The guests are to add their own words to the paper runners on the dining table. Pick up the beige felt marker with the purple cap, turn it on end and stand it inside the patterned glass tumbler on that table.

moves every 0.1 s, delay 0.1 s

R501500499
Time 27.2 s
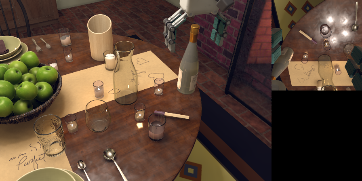C540 R537588404500600500403500477120e610472328

R501503499
R502511499e500509500
R502518499e501518499
R501521499e501522499
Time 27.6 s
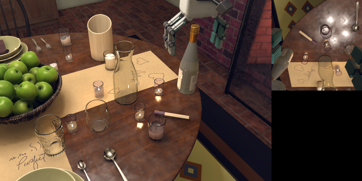C540 R537593404500600500403500477120e609476328

R501518499e502521498
R501512499e502514498
R502505499
hold
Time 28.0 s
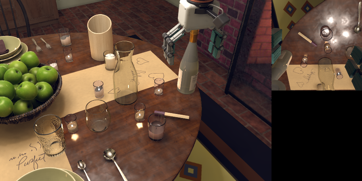C540 R537598404500600500403500477120e610482328

hold
hold
R503508504500499500460
R507516510500498500460
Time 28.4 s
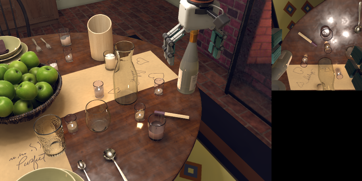C540 R537600405500600500403500476120e609482329

R510525516500493500460
R512532520500488500460
R512535520500485500460
R512534519500483500461
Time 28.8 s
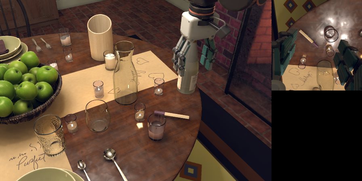C540 R542615414500600499409500458075e603485339

R511533518501483500500
R510533517501483500500
R510533517500483500500
R510534516500483500500
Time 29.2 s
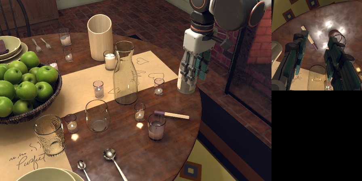C540 R546630422500600500424500435040e596491352

R510535515500483500500
R509535514501483500500
R508536513501483500500
R508536512500483500500
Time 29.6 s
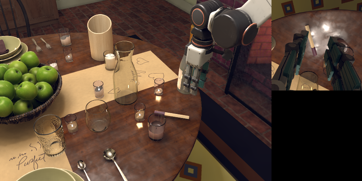C540 R550644428500600500441500419040e590499365

R507536512500483499500
R507537511500483499500
R506539509500483500500
R505541508500483500500
